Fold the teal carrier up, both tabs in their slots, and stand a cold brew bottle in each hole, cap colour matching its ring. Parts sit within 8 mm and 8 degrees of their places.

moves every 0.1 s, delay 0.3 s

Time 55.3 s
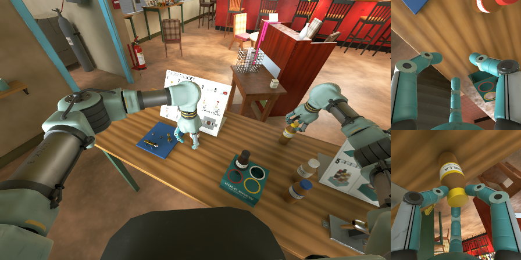C547 R627633386514595528505471596033t500478647i522513647m478513648e616578298 L493626353500600500556500583053t500534647i530483647m470483647e430560321

R499493498
R498488498t500522488
R498479498
R495471498501499500500m528485482 L497498499
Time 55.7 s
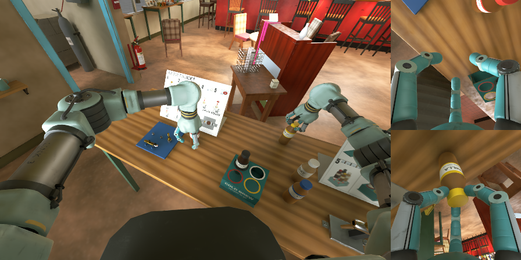C547 R627634386514595528505471596030t500479646i521511646m480511646e616578298 L493626353500600500556500583053t500534647i530483647m470483647e430560320

R479466497500494500500 L486496501500495500500
R459467496499488500500 L473494503500490500500
R442471494499484500500 L460494504500487500500
R433477491499483500500 L451495505500487500500
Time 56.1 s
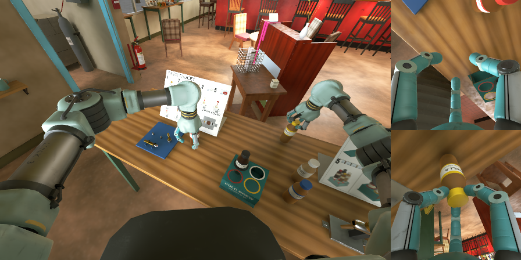C547 R626629386514595528505471596029t500479646i521511646m480511646e617576298 L493626353500600500556500583053t500534647i530483647m470483647e430560320

R430481487499483500500 L447496506500489500500
R429485484499484500500 L447496506500490500500
R430488482499485500500 L447497506500490500500
R430490481499485501500 L447497506500491500500
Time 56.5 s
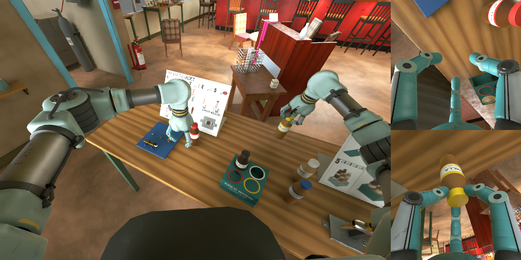C547 R609620385509595529489472595029t500479646i521511646m480511646e617575298 L481624355500600500545500590053t500534647i530483647m470483647e419558318

R430491480499486501500 L446498506500491500500
R430491479500486501500 L446498506500491500500
R429492479500485500500i470486481 L446499505500491500500
R430492478500485500500 L446499505500491501500
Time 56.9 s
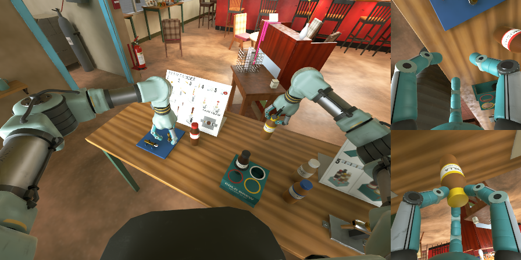C547 R590617380505595529475473593029t500479646i521511646m480511646e616575300 L467624357500600500536500593053t500534647i530483647m470483647e410558315

R430491477500484500500 L446499505500490501500
R431490477501483501500 L446498505500489501500
R433488477501481501500 L449497504500487500500
R439486479502480500500 L454496503500486500500
